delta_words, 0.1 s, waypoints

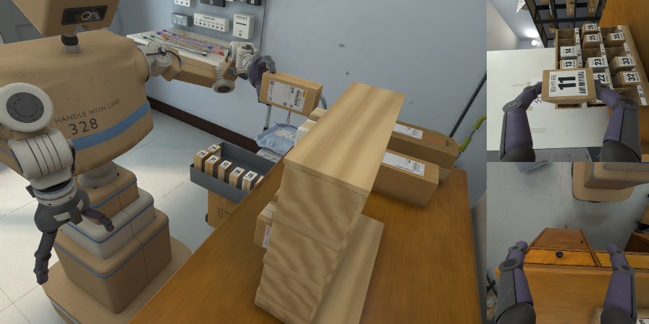R -291 509 371, 0 100 0, 50 0 87, 126, tips 0 -74 146, 0 74 147. L 94 272 738, 26 1 -97, 1 100 1, 69, tips 0 44 146, 0 -42 146. Base. Camera 915, 5 58 81, 100 -8 0

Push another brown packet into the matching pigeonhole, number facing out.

R right 0 tipaway 0t500500500i500500500 L right 32 up 3 near 18 tipaway 0 close 14t500466492i500549483 B501500500
